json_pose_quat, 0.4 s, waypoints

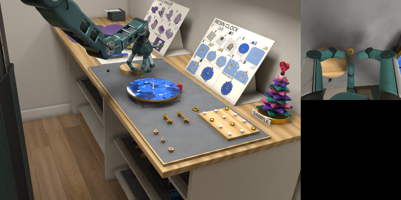R 390 496 879, -1 0 -100, -28 -96 0, 34, tips 0 -25 137, 22 13 136, -22 12 136. Base. Camera 320 -984 1467, 7 89 -45, 100 -6 4
{"arm": {"position": [0.390, 0.496, 0.879], "rotation": [0.000, 0.990, -0.143, -0.003], "gripper": 0.034, "thumb": [0.000, -0.025, 0.137], "index": [0.022, 0.013, 0.136], "middle": [-0.022, 0.012, 0.136]}, "base": [0.000, 0.000, 0.000]}

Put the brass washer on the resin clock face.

{"arm": {"position": [0.392, 0.495, 0.852], "rotation": [-0.003, 0.989, -0.147, -0.006], "index": [0.022, 0.012, 0.137], "middle": [-0.021, 0.013, 0.137]}}
